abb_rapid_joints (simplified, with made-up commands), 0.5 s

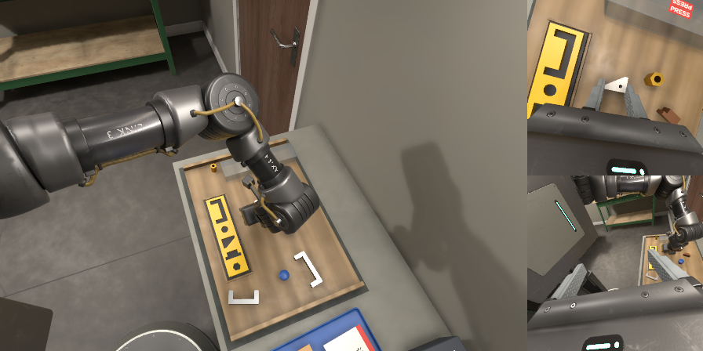R joints 70 33 -46 116 -65 42 -108, 373 -42 466, -51 79 -34, 85 52 -5, 110. L joints 78 32 -126 83 -76 -15 73, 454 445 34, -14 48 -87, 96 27 0, 35. Torso joints 913. Camera 395 80 799, 11 52 -85, 99 -15 4
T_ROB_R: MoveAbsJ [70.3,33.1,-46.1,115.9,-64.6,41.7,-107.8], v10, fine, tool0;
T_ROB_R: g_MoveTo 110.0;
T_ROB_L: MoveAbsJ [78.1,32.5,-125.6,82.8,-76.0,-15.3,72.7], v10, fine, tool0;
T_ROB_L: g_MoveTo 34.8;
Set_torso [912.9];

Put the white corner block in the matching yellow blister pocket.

T_ROB_L: MoveAbsJ [81.8,35.0,-126.3,92.9,-77.7,-20.5,70.6], v100, fine, tool0;
T_ROB_L: g_MoveTo 0.0;
